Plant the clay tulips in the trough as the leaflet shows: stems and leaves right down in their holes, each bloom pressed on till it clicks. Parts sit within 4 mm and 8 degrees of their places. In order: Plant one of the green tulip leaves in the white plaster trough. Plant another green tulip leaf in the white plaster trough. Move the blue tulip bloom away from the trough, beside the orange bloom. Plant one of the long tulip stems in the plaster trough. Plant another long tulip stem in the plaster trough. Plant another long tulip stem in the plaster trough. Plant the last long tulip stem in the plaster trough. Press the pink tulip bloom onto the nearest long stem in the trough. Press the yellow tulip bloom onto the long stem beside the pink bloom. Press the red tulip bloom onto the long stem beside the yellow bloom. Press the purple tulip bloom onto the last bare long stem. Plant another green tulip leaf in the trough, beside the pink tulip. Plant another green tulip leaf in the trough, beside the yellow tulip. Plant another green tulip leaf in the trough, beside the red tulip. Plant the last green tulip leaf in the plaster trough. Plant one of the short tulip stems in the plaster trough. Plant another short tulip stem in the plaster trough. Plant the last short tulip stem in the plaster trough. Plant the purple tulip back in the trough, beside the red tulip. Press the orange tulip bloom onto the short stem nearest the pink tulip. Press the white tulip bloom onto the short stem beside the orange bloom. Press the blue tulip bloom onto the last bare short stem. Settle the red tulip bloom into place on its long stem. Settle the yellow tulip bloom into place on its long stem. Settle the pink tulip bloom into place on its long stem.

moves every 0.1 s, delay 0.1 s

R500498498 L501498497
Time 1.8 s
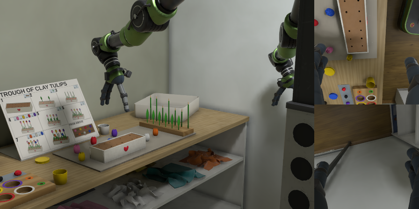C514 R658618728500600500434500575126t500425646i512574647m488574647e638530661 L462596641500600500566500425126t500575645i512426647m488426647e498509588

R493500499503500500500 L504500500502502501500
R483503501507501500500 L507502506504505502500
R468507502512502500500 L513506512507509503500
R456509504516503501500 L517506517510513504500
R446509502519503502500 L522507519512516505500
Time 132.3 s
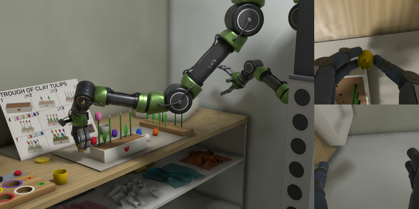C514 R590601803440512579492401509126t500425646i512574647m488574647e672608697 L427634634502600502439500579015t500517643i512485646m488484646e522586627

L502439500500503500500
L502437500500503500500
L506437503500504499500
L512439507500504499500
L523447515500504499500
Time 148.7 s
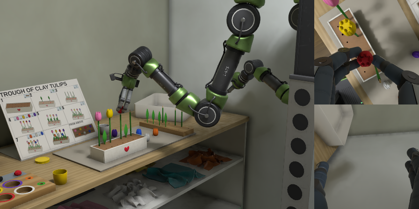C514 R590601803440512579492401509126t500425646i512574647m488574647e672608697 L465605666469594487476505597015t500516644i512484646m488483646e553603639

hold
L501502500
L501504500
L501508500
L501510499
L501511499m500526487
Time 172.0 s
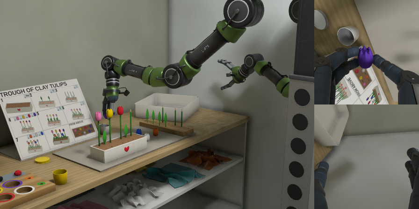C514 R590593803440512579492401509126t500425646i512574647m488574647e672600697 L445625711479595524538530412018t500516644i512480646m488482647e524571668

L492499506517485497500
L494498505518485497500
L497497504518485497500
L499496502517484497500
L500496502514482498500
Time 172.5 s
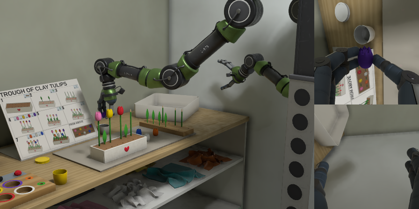C514 R590593803440512579492401509126t500425646i512574647m488574647e672600697 L442624714476586544560549436018t500517644i512480646m488482647e522573662

L501496501512480498500
L502496501511479499500
L504497501509483499500
L503497501
hold
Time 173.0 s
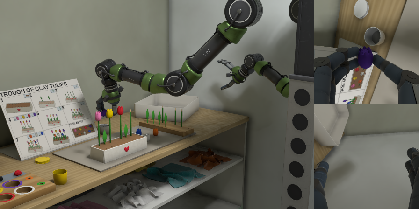C514 R590593803440512579492401509126t500425646i512574647m488574647e672600697 L442623715465579550575556464018t500517644i512480646m488482647e527578658

L501499499501499500500
hold
hold
L503497500504493500500
L504495500507486499500
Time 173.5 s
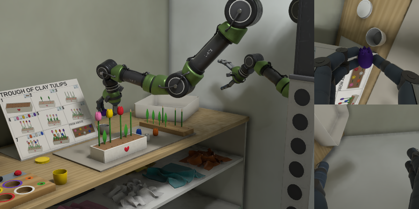C514 R590593803440512579492401509126t500425646i512574647m488574647e672600697 L442623715463578550576556467018t500517644i512480646m488482647e527579657

L506494499509481499500
L506493499510479499500
L507494499511479499500
L507494499511479499500
L508494498511479499500
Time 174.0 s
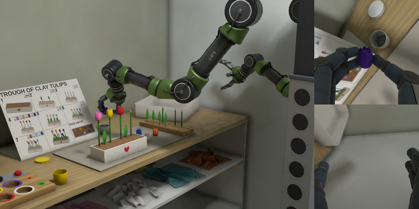C514 R590593803440512579492401509126t500425646i512574647m488574647e672600697 L443621715452573549581558494018t500517644i512480646m488482647e534584654

L508493497510479499500
L509493497510479499500
L509493496511480499500
L511492493513482499500
L514491489515484500500
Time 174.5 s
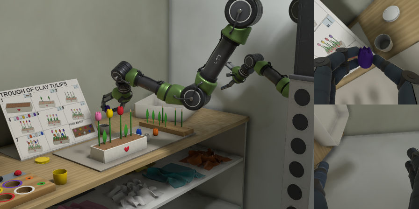C514 R590593803440512579492401509126t500425646i512574647m488574647e672600697 L446618714437566541578554532018t500517644i512480646m488482647e545591649

L519489480518488501500
L524487472520491503500
L528485466522492503500t500477489i500521491m500525489
L529484464522493504500t500474487i500523489m500527487
L529484464522493504500t500471485i500526488m500530486
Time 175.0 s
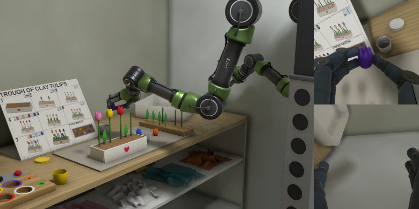C514 R590593803440512579492401509126t500425646i512574647m488574647e672600697 L454613705430555546570543556018t500517644i512481646m488482647e559597641

L529485465522493504500
L529485465523493504500m500529486
L529485465523493504500
L529485464523493504500
L529485465522493504500
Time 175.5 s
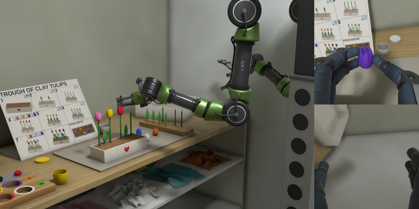C514 R590593803440512579492401509126t500425646i512574647m488574647e672600697 L467605688422532553561522576018t500517644i512481646m488482647e586600632

L526487468521493504500
L522490473520493503500
L513499481515495503500
L506506489509497502500
L501508495t500473487i500523490m500527487
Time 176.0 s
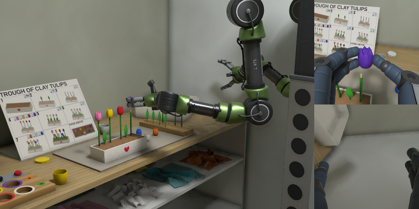C514 R591593803440512579492401509126t500425646i512574647m488574647e672600697 L476601677416514552553501585018t500517644i512481646m488482647e600599633

Lt500479491i500519492m500523490
Lt500480492i500518493m500522491
hold
Lt500479491
hold
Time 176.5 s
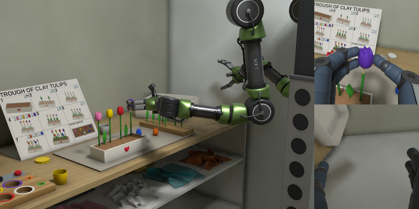C514 R590593803440512579492401509126t500425646i512574647m488574647e672600697 L476603676415512552552500585018t500517645i512481646m488483647e601599633

L500500499499500500500
L499501499498500501500
L499501500497500502500
L499502500496500503500
L499502500496500502500
L500502499497500502500
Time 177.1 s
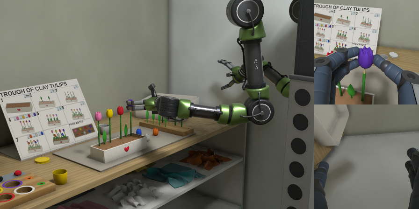C514 R590593803440512579492401509126t500425646i512574647m488574647e672600697 L476604676415512551552504585018t500517645i512481646m488483647e600599633

L500502499498500501500
L501502499
L501503499
L501504500
L501504500
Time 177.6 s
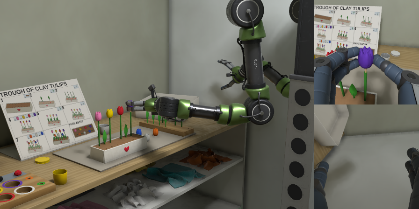C514 R590593803440512579492401509126t500425646i512574647m488574647e672600697 L475605676415513551552507585018t500517645i512481646m488483647e600599632

L501504499
L501504499t500476489i500520491m500524489
Lt500473487i500523490m500527488
Lt500470484i500525488m500529486
hold
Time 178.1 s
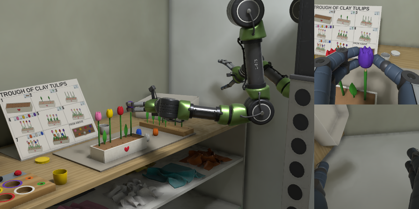C514 R591593803440512579492401509126t500425646i512574647m488574647e672600697 L476605676415512551552507585018t500517645i512481646m488483647e600599632

hold
L500499499t500471485
L500496499
L501493499502500499500
L502492500503500498500t500473487i500523490m500527488
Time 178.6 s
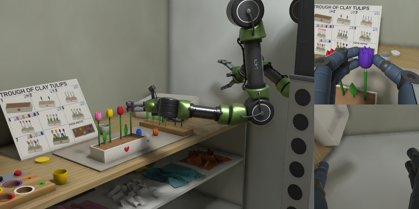C514 R590593803440512579492401509126t500425646i512574647m488574647e672600697 L475605676415512551552507585018t500517645i512481645m488483647e600599632

L503493500505500497500t500478491i500519493m500523491
L503495499505500497500t500480492i500518493m500522491
Lt500479491
hold
hold
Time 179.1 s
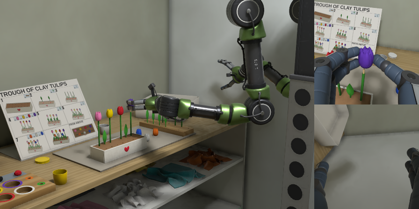C514 R590593803440512579492401509126t500425646i512574647m488574647e672600697 L476603676415513552552500585018t500517645i512481646m488483647e600599633

L500500500499500501500
L500501500498500502500
L500502500497500503500
L500502499497500503500
L499502499497500502500
L499502499
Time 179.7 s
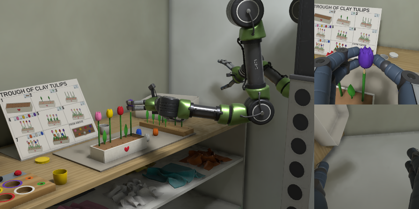C514 R590593803440512579492401509126t500425646i512574647m488574647e672600697 L476604676415512551552505585018t500517645i512481646m488483647e600599632

L500502499
L501503499
L501503499
L501504500
L501504500
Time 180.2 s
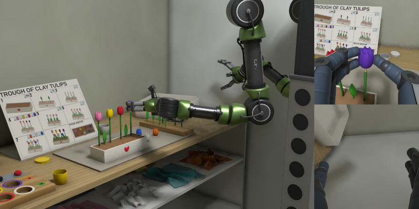C514 R590593803440512579492401509126t500425646i512574647m488574647e672600697 L475605676415512551552506585018t500517645i512481646m488483647e600599632

L501504500
L501504499499500500500t500476489i500520492m500524489
Lt500473486i500522490m500526487
Lt500470484i500525489m500529486
hold
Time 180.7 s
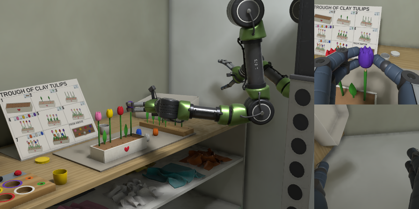C514 R591593803440512579492401509126t500425646i512574647m488574647e672600697 L476606676415512551552507585018t500517645i512481646m488483647e600599632

hold
L501498499501500499500
L501494499
L502491500504500498500
L503491500505500497500t500473486i500523490m500527487
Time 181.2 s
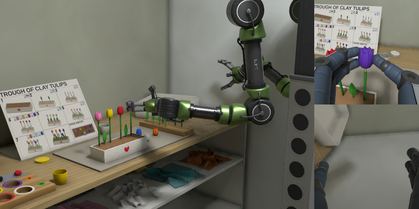C514 R590593803440512579492401509126t500425646i512574647m488574647e672600697 L476605676415512551552506585018t500517645i512481646m488483647e600599632

L503495500505500497500t500478491i500518493m500522491
L502497499t500479491i500517493m500521491
hold
hold
hold
L500500499499500501500
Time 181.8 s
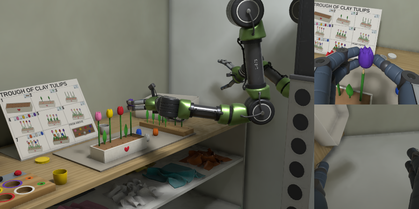C514 R590593803440512579492401509126t500425646i512574647m488574647e672600697 L476603676415512552552500585018t500517645i512481646m488483647e600599633

L500501499497500502500
L500502499496500502500
L500502499496500502500
L500502499496500502500
L500502499
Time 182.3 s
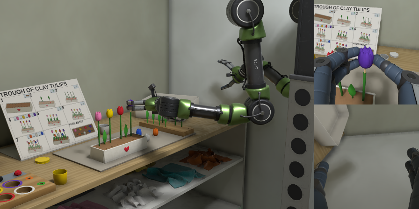C514 R590593803440512579492401509126t500425646i512574647m488574647e672600697 L476604676415512551552506585018t500517645i512481646m488483647e600599633

L500502499498500501500
L500503499
L501504499
L501504499
L501504499
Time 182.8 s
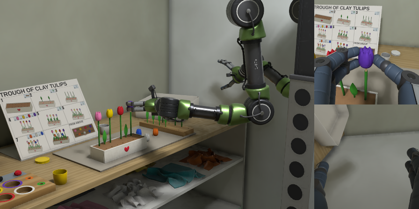C514 R590593803440512579492401509126t500425646i512574647m488574647e672600697 L476605676415512551552508585018t500517645i512481646m488483647e600599633

L501504499
hold
hold
hold
L501501500
L501504500
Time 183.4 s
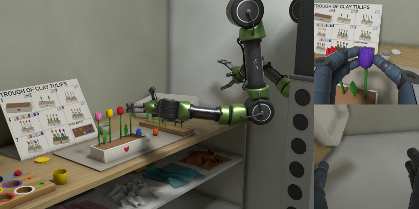C514 R590593803440512579492401509126t500425646i512574647m488574647e672600697 L476607676415513551552508585018t500517645i512481646m488483647e600599633

L501506500
L500508499
L500508499
L500510499t500476489i500520492m500524490
L500510500497500501500t500473487i500522491m500526488
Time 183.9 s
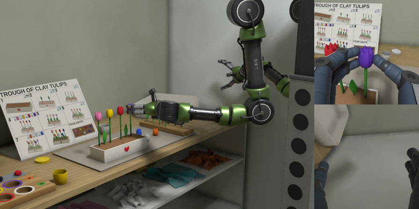C514 R591593803440512579493401509126t500425646i512574647m488574647e672600697 L476609676415511551552508585018t500517645i512481646m488483647e600599633

L500510501495500501500t500470484i500525489m500528486
L500510500496500497500t500469482i500524490m500527487
L499509500499500492500
L499509498504500493500
L499510498508500497500
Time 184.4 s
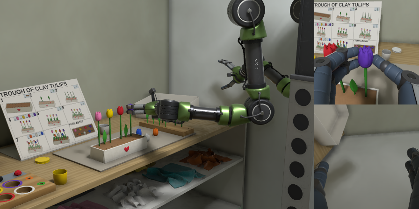C514 R591593803440512579493401509126t500425646i512574647m488574647e672600697 L476609676415515551552508585017t500516644i512481646m488483647e599599632

L500511498506500503500
L501511499501500506500
L502510501496500503500
L501509501494500499500
L500509500496500496500
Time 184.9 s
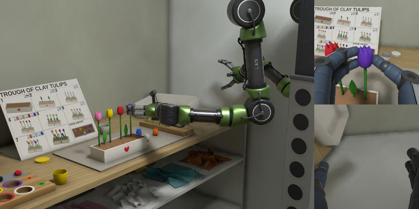C514 R591593803440512579493401509126t500425646i512574647m488574647e672600697 L476609676414508551552509585017t500516644i512480646m488482647e600599633

L499509499499500495500
hold
hold
hold
L500504500
L500499500
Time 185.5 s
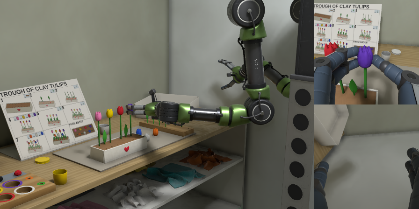C514 R591593803440512579493401509126t500425646i512574647m488574647e672600697 L476609676415511551552508585017t500516644i512480646m488482647e600599633

L500499500
L500499500
hold
hold
L502497499t500473486i500523491m500526489
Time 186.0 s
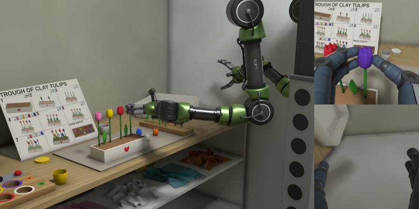C514 R590593803440512579492401509126t500425646i512574647m488574647e672600697 L475608676415513551552508585017t500516644i512480646m488482647e600599632

L502495499t500478490i500518493m500522491
L501493499t500479490
L501494499
L501495499
hold
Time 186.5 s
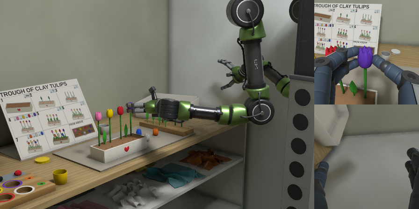C514 R590593803440512579492401509126t500425646i512574647m488574647e672600697 L476607676415513551552508585018t500516644i512480646m488482647e600599633

hold
hold
L500502500
L500505500
L500506500
L501506499
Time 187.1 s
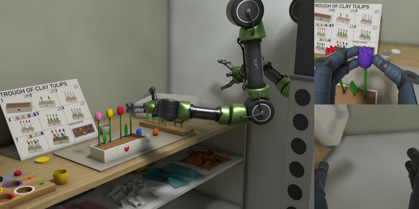C514 R590593803440512579492401509126t500425646i512574647m488574647e672600697 L476607676415513551552508585018t500516644i512480646m488482647e600599633

hold
hold
hold
Lt500493501i500494500m500499499
Lt500483496i500484500m500486500
Lt500483496i500484500
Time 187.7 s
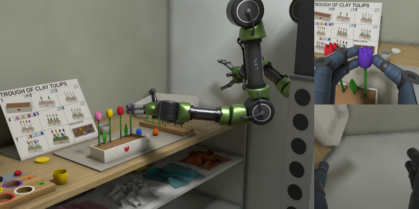C514 R590593803440512579492401509126t500425646i512574647m488574647e672600697 L476608676415513551552508585020t500516645i512477647m488480647e600599633

Lt500486496i500484499m500487498
Lt500491497i500484498m500488497
Lt500491498i500491499m500493498
Lt500491497i500501500m500501500
Lt500490497i500507501m500507502
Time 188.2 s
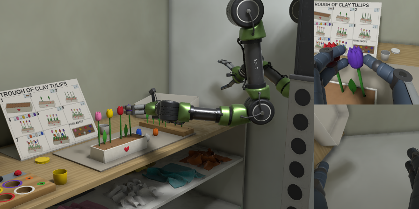C514 R591593803440512579492401509126t500425646i512574647m488574647e672600697 L476609676415513551552508585026t500502642i512455646m488461645e600599633

Lt500490496i500508501m500509502
Lt500490496m500513502
Lt500489495i500508500m500515501
Lt500488495i500512500m500516500
Lt500487494i500515499m500515499
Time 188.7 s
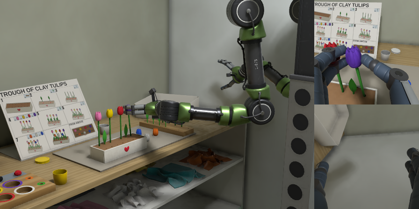C514 R590593803440512579492401509126t500425646i512574647m488574647e672600697 L476608676415513551552508585020t500498643i512460647m488463649e600599632

Lt500486493i500517498m500514499
Lt500484493i500518497m500513499
R500497499 L500498499
R500491499e500493500 L500492499e499493500
R500483499e500484500 L499484499e499484500
